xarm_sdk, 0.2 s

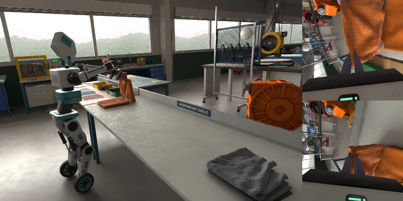R 704 -139 1083, 79 -15 -59, -58 11 -81, 12. L 739 45 1082, 80 -15 -59, -58 11 -81, 11. Base. Camera -694 -1972 1417, 67 70 -25, 71 -70 -5
right.set_servo_cartesian([703.9, -138.7, 1082.5, -126.2, -0.1, -100.5])
right.set_gripper_position(77)
left.set_servo_cartesian([738.8, 44.7, 1082.1, -126.0, 0.1, -100.7])
left.set_gripper_position(74)
base.move(0.0, 0.0, 0.0)

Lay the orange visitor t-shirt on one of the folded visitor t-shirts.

right.set_servo_cartesian([689.6, -135.7, 1078.0, -126.7, -0.2, -100.7])
right.set_gripper_position(45)
left.set_servo_cartesian([723.9, 47.9, 1076.9, -126.5, 0.3, -100.7])
left.set_gripper_position(22)
